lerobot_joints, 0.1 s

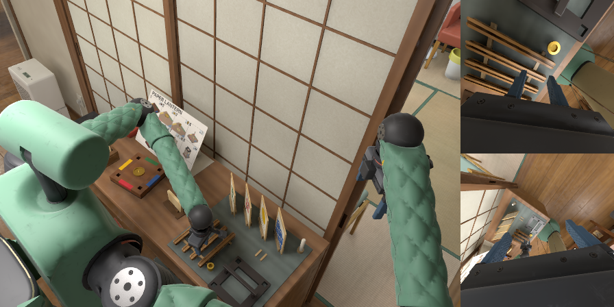R joints 111 74 -82 112 -74 113 -97, 618 -482 680, 0 0 -100, -67 -75 0, 110. L joints 72 24 -112 124 58 -76 32, 448 -38 100, 0 0 -100, -97 -25 0, 42. Torso joints 849. Camera -52 -600 1392, 53 46 -71, 69 -73 4
{"right_j1.pos": 110.8, "right_j2.pos": 74.0, "right_j3.pos": -82.4, "right_j4.pos": 111.7, "right_j5.pos": -73.6, "right_j6.pos": 112.9, "right_j7.pos": -96.8, "right_grip.pos": 100, "left_j1.pos": 72.0, "left_j2.pos": 24.4, "left_j3.pos": -112.3, "left_j4.pos": 124.3, "left_j5.pos": 58.2, "left_j6.pos": -76.4, "left_j7.pos": 31.8, "left_grip.pos": 39, "t1.pos": 849.2}

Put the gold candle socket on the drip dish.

{"right_j1.pos": 110.8, "right_j2.pos": 73.9, "right_j3.pos": -82.4, "right_j4.pos": 111.7, "right_j5.pos": -73.6, "right_j6.pos": 112.9, "right_j7.pos": -96.7, "right_grip.pos": 100, "left_j1.pos": 70.3, "left_j2.pos": 19.5, "left_j3.pos": -111.8, "left_j4.pos": 121.0, "left_j5.pos": 58.0, "left_j6.pos": -77.1, "left_j7.pos": 33.6, "left_grip.pos": 39, "t1.pos": 849.0}
